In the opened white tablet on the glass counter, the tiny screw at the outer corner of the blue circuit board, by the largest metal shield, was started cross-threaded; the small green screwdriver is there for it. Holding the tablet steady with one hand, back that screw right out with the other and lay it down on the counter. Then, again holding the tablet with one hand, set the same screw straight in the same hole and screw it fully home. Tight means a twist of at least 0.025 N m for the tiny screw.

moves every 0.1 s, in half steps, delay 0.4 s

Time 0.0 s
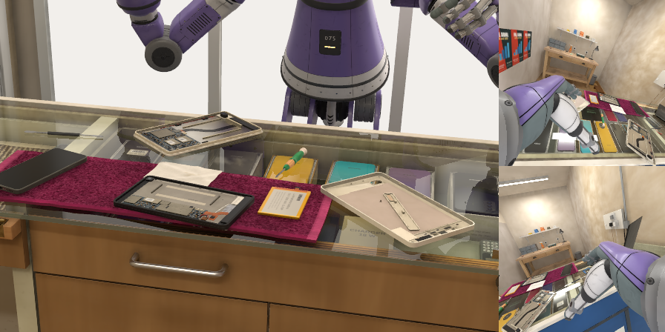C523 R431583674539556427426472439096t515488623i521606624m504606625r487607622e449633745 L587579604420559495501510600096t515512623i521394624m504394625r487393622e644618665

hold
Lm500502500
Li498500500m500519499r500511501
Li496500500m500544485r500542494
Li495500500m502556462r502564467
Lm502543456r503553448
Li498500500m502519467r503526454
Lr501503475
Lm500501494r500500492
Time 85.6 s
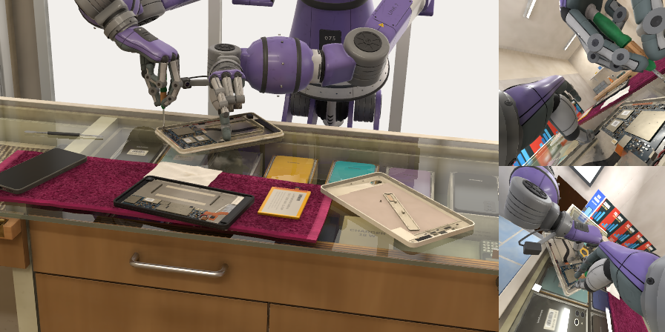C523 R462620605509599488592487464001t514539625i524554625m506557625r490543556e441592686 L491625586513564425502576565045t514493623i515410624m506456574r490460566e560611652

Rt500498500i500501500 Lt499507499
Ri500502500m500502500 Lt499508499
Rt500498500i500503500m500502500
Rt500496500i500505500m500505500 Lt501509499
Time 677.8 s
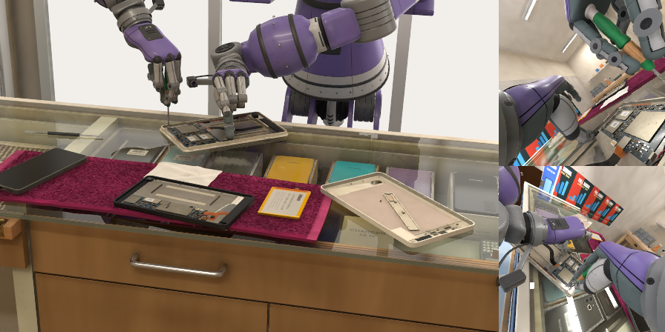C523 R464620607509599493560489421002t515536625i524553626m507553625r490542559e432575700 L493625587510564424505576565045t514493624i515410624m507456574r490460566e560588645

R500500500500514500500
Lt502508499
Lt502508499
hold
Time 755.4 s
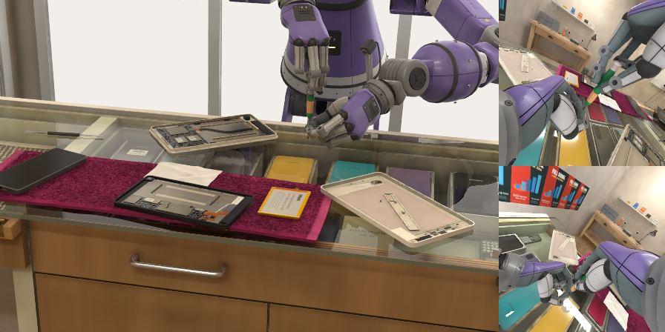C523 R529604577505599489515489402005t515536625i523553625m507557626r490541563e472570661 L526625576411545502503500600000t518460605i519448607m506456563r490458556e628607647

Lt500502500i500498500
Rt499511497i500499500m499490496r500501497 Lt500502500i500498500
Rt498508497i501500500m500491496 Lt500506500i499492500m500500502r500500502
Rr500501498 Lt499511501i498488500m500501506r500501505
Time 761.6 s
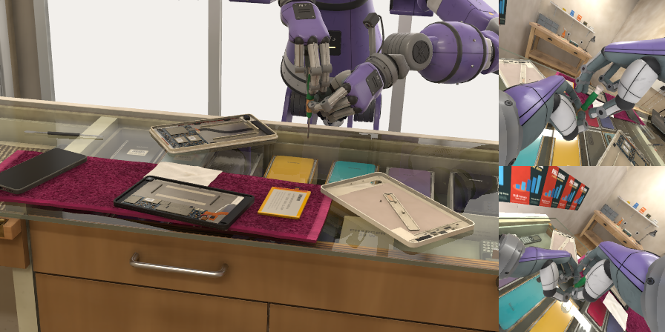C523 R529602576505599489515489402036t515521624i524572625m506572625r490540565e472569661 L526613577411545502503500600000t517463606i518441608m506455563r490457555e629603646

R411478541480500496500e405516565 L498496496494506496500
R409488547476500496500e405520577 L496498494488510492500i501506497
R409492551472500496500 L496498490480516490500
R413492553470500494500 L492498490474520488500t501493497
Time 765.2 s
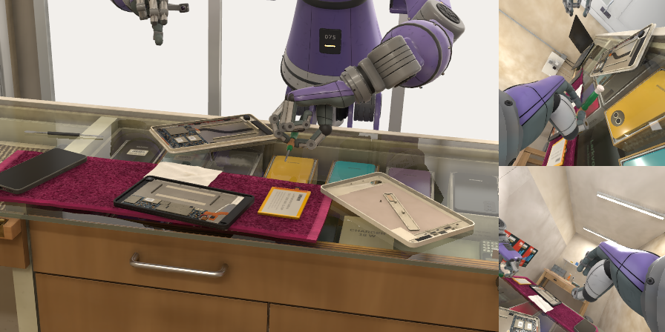C523 R459591619515553416507415448036t515521624i524572625m506572625r490541566e425579741 L519628565466589471594531484000t518462606i519441608m506455563r490457555e590593637

hold
hold
L500500502500500500500
hold
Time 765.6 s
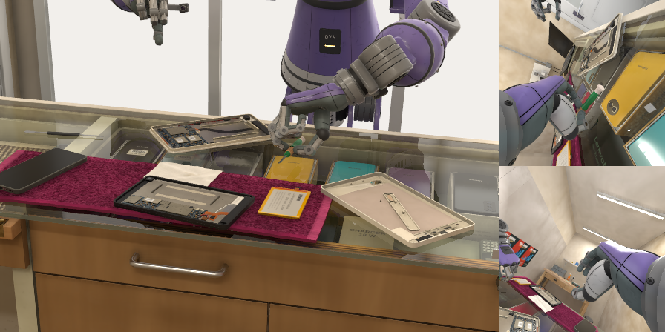C523 R459591619515553416507415448036t515521624i524572625m506572625r490541566e425579741 L519631564469586460592516465000t518462606i519441608m506455563r490457555e589593637

hold
hold
L500510498504500498500
L500518498508500496500t501494496i500505498e470488500
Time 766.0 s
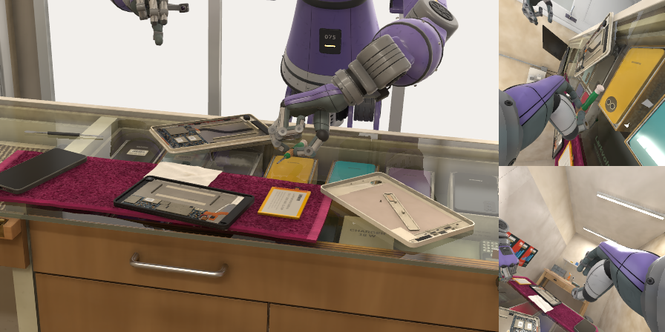C523 R459591619515553416507415448036t515521624i524572625m506572625r490541566e425579741 L519631564470585457591513461000t518462606i519441608m506455563r490457555e588592637

L498518500508500496500i500504498e460484501
L500514500506500496500t501495497e456482503
R500498500498500500500 L498510500504500498500e464482507
L500512502e480492500
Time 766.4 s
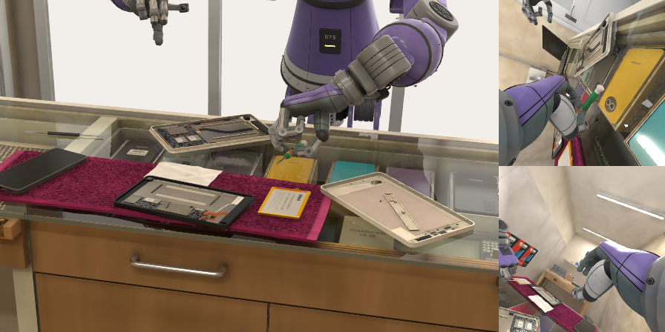C523 R459591619515553416507415448036t515521624i524572625m506572625r490541566e425579741 L519632564470586458591512461000t518462606i519441608m506455563r490457555e587592637

R500500500 L502504498e492496502
hold
L500504500i501504499
Lt501496498i501503499
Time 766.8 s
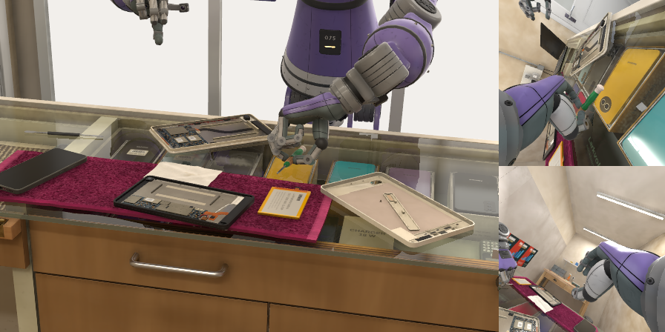C523 R459591619515552416507415448036t515521624i524572625m506572625r490541566e425579741 L519636564472588462591512461000t518462606i518440608m506455563r490457555e579589638

Lt500499500i500501500
Lt500501500i499500500
Lt500502500i499499500
Lt500502500i500498500
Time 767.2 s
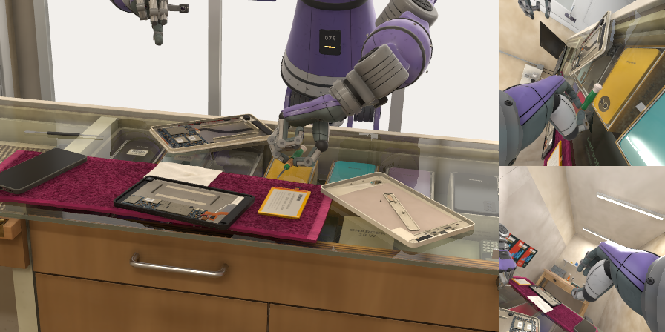C523 R459591619515552416507415448036t515521624i524572625m506572625r490541566e425579741 L519636564472588462591512462000t518462606i518440608m506455563r490457555e578588638

L500502500t501503501i500497500
Lt500507500i499494499m500500502r500501502
Lt500509501i499495500m500501505r500501505
Lt500510502m500502507r500502508
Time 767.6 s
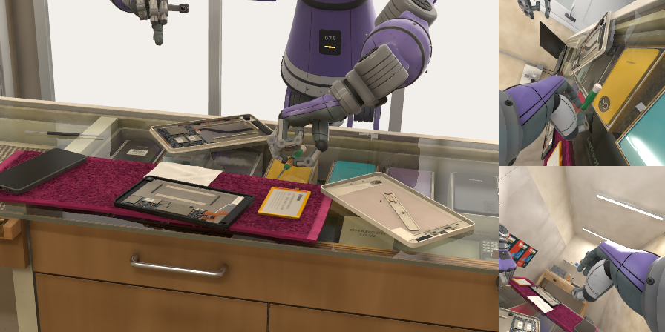C523 R459591619515552416507415448036t515521624i524572625m506572625r490541566e425579741 L519636564472588462591512462001t518463606i518439608m506455563r490457555e577588638

Lt500509501m500501507r500502507
Lt500507501m500500506r500501505
hold
Lr500500502
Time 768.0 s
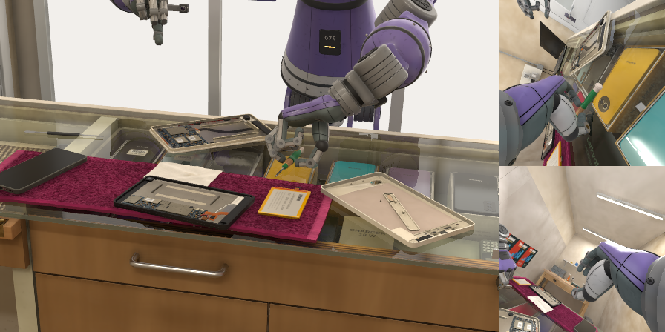C523 R459591619515552416507415448036t515521624i524572625m506572625r490541566e425579741 L519636564472588462591512461009t518469605i517434607m506456565r490458557e577588638

Lt501501501
Lm500500501
L500500500t501500501
L500490500t501499501
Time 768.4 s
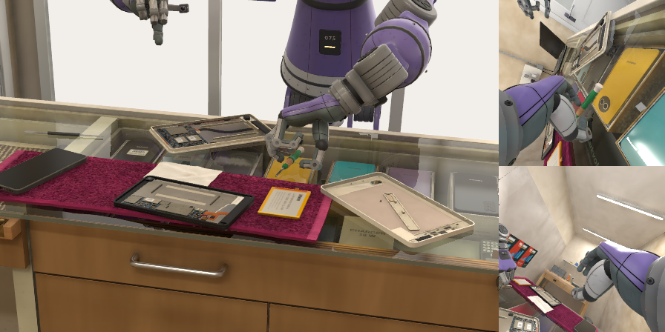C523 R459591619515552416507415448036t515521624i524572625m506572625r490541566e425579741 L519636564473588462591512461016t517476606i517433608m506457573r490459565e577588638

L500478500
L502462502t500498500
L506448506t500498500
L516432514498500502500
L526418524494500504500
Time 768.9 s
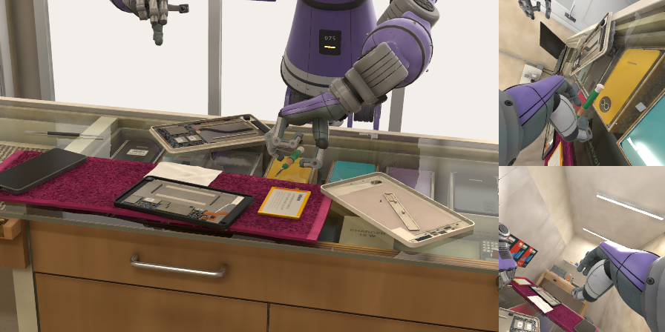C523 R459591619515552416507415448036t515521624i524572625m506572625r490541566e425579741 L519635564473589462591512461015t518475607i517433608m506457574r490460566e579588638

L540420533490500508500e614504498
L553426541486502512500
L563436547484502514500
L569446549482502516500
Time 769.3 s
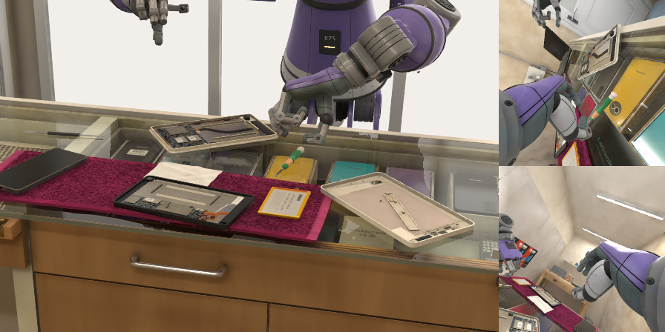C523 R459591619515552416507415448036t515521624i524572625m506572625r490541566e425579741 L521623566472588461592512462014t518473607i517433608m506457574r490460566e588588636

L573454551480502518500
L577460553480500518500
L579462555480500516500
L575468551482502514500e595506557
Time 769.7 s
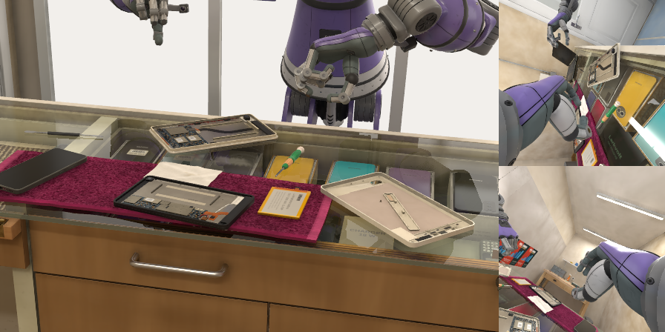C523 R459591619515552416507415448036t515521624i524572625m506572625r490541566e425579741 L532608575466581452590515460013t518473607i517433608m506457574r490460566e613590637

L565474543484502512500
L548480531488502510500
L524488516
hold
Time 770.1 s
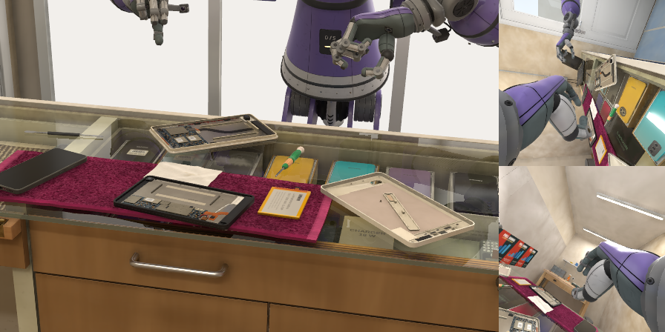C523 R459591619515552416507415448036t515521624i524572625m506572625r490541566e425579741 L548599586457568441589519458013t518473607i517433608m506457574r490460566e636594647

L500500498500500500500
hold
hold
L500500500
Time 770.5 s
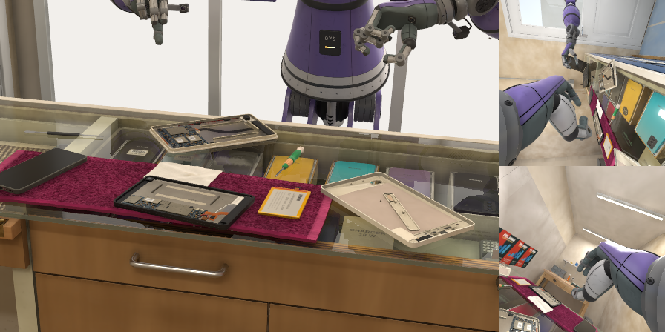C523 R459590619515552416507415448036t515521624i524572625m506572625r490541566e425579741 L556595591453562437587521456013t518473607i517433608m506457574r490460566e648595656

L500500500
hold
hold
hold
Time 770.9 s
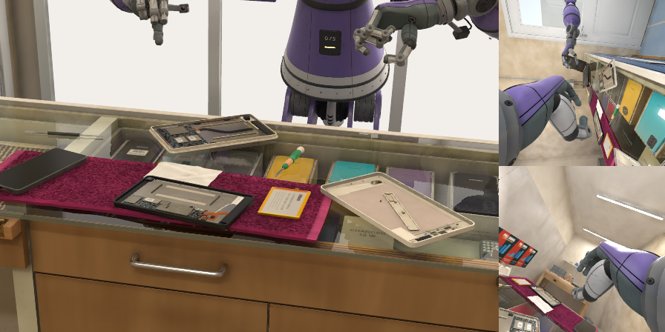C523 R459591619515552416507415448036t515521624i524572625m506572625r490541566e425579741 L556595591453562437587521456013t518473607i517433608m506457574r490460566e648595656

hold
hold
hold
hold
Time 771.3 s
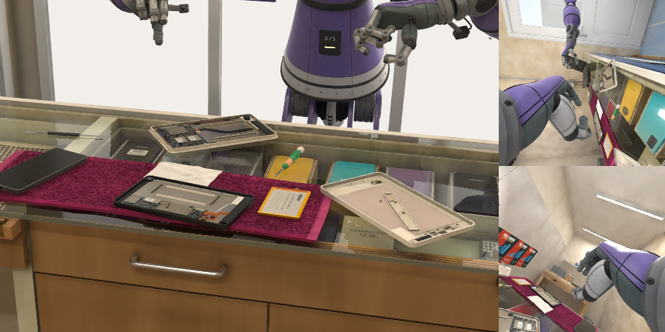C523 R459591619515552416507415448036t515521624i524572625m506572625r490541566e425579741 L556595591453562437587521456013t518473607i517433608m506457574r490460566e648595656

done
